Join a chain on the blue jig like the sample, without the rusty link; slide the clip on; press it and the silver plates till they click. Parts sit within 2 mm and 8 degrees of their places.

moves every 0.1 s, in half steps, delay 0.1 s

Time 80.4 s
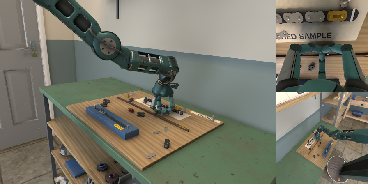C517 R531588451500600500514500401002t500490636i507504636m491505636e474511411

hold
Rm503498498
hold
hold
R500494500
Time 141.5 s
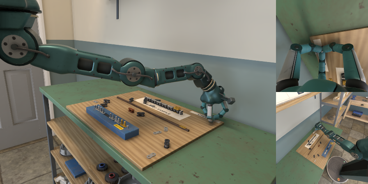C517 R587588437520598506402519506003t500491637i509505637m491505637e495533414

R500502500t500502497i496498496m504498496
Rt500503498
Ri496498498
Rm504498498
hold
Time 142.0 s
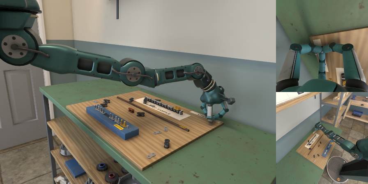C517 R587589437520598506402519506002t500491636i508505636m492505636e495533414

hold
R500494500
R500488500500502500500
R491488495500506500500
R477488490500510500500
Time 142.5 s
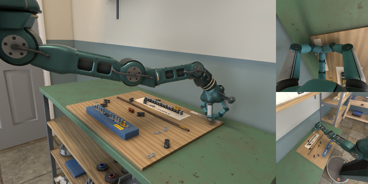C517 R587587437520598506402519507002t500491636i508505636m492505636e495534414

R456496482499522502500
R441498472499532502500
R430500469500536500500
R426500466500540500500
R433506469499536502500
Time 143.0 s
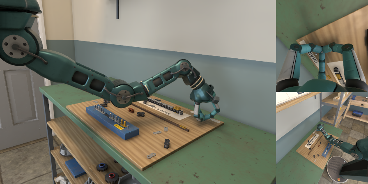C517 R572586430522598501407520532002t500491636i508505636m492505636e486554414

R457514480499524502500
R477518490499512502500
R492512497
R498504499t500501499i498499498m502499498
Rt500501500i499500500m501500500
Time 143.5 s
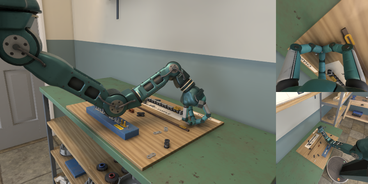C517 R564588426521598498413520546002t500491636i508505636m492505636e480563414

Rt500499500i501500500m499500500
Rt500498500i501501500m499501500
Rt500497500i502501500m498501500
Rt500497500i503502500m497501500
Rt500494500i506503500m495503500
